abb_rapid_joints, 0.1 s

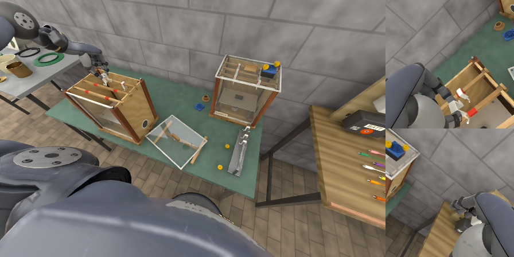R joints -7 125 28 102 111 -65 29, 496 -356 1274, 0 0 -100, 100 0 0, 96, tips 15 -12 123, 21 106 124, 4 106 125, -13 107 122, -28 104 102. L joints 42 109 -41 102 111 -53 -11, 428 533 1107, 0 -1 -100, -99 14 0, 6, tips 16 -31 124, 16 -59 126, 6 -45 63, -10 -43 56, -22 -42 51. Torso joints 719. Base. Head 21 56. Camera 116 25 1418, 52 20 -83, 36 -93 0
T_ROB_R: MoveAbsJ [-6.9,124.7,27.7,102.4,111.2,-65.2,28.7], vmax, fine, tool0;
T_ROB_R: g_MoveTo 96.0;
T_ROB_R: Set_thumb [15.0,-12.1,123.1];
T_ROB_R: Set_index [21.1,105.7,124.2];
T_ROB_R: Set_middle [4.0,106.3,125.3];
T_ROB_R: Set_ring [-12.5,106.7,121.6];
T_ROB_R: Set_little [-28.1,104.4,102.2];
T_ROB_L: MoveAbsJ [41.5,109.1,-40.9,102.0,111.4,-52.9,-11.0], vmax, fine, tool0;
T_ROB_L: g_MoveTo 5.8;
T_ROB_L: Set_thumb [15.6,-31.2,123.9];
T_ROB_L: Set_index [15.6,-59.1,125.5];
T_ROB_L: Set_middle [6.5,-44.8,62.7];
T_ROB_L: Set_ring [-9.9,-42.9,56.3];
T_ROB_L: Set_little [-21.9,-42.1,51.2];
Set_torso [719.2];
Set_base [0.0,0.0,0.0];
Set_head [20.9,56.4];

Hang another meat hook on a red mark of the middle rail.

T_ROB_R: Set_thumb [14.9,-12.0,123.1];
T_ROB_L: MoveAbsJ [41.5,106.5,-42.1,92.5,112.1,-54.3,-15.8], vmax, fine, tool0;
T_ROB_L: g_MoveTo 0.0;
T_ROB_L: Set_thumb [16.6,-41.3,120.9];
T_ROB_L: Set_index [17.6,-48.1,121.5];
T_ROB_L: Set_middle [6.4,-44.3,62.9];
T_ROB_L: Set_ring [-10.1,-42.7,56.0];
T_ROB_L: Set_little [-21.6,-42.1,51.3];
Set_head [20.8,56.4];
